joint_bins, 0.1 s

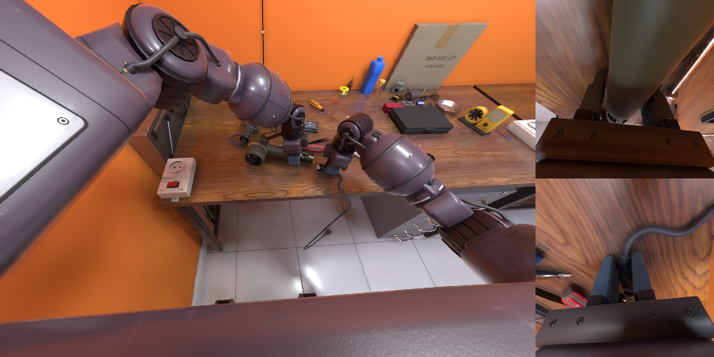R joints 40 41 -22 102 -132 100 143, 609 -252 18, 2 7 -100, -96 28 0, 19. L joints 112 9 -123 58 -45 43 124, 671 -134 19, -6 -20 -98, 96 -28 0, 46. Torso joints 168. Camera 236 -4 511, 57 -4 -82, -6 -100 0

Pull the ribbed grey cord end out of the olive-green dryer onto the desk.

128 128 128 129 129 129 129 104 129 129 128 129 128 128 128 162 128
